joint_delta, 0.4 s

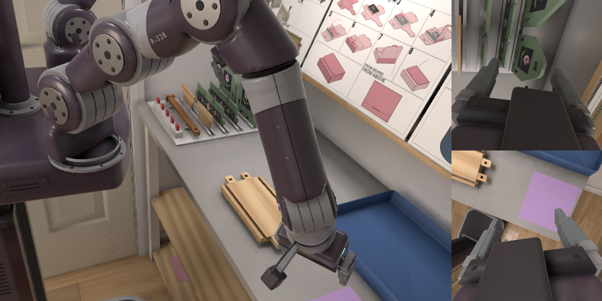R joints 50 47 -2 110 -124 -37 44, 406 -428 186, 40 30 -87, 60 -80 0, 94. L joints 15 29 33 87 104 -12 -18, 543 365 193, 40 32 -86, 87 16 47, 94. Torso joints 772. Base. Camera 54 -876 734, 30 79 -53, 95 -32 7

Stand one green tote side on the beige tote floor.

R500503492504499500501500 L521606486364710276159500 B500500500
